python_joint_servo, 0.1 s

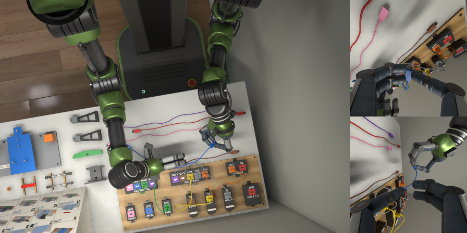R joints -4 13 102 38 -108 -78, 517 6 122, -7 97 -25, -7 25 97, 13, tips 0 -16 130, 12 15 130, -12 15 130. L joints -21 -13 136 -33 -70 -117, 487 115 108, 49 -24 -84, 75 61 26, 7, tips 0 13 128, 12 -12 131, -12 -12 130. Torso joints 574. Base. Camera 461 -22 1401, -7 2 -100, 18 98 0
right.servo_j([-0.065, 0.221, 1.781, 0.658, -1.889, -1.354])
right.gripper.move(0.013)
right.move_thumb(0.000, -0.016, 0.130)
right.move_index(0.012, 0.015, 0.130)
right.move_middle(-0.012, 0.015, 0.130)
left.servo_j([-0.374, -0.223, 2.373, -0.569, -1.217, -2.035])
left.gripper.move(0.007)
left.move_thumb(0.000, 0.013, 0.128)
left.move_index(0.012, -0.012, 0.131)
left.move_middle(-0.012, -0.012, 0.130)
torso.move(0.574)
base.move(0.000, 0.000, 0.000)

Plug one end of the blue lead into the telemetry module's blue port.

right.servo_j([-0.146, 0.237, 1.812, 0.651, -1.882, -1.262])
right.gripper.move(0.014)
right.move_thumb(0.000, -0.016, 0.129)
left.servo_j([-0.460, -0.249, 2.342, -0.708, -1.088, -1.803])
left.gripper.move(0.000)
left.move_thumb(0.000, 0.006, 0.124)
left.move_index(0.012, -0.005, 0.127)
left.move_middle(-0.012, -0.005, 0.127)
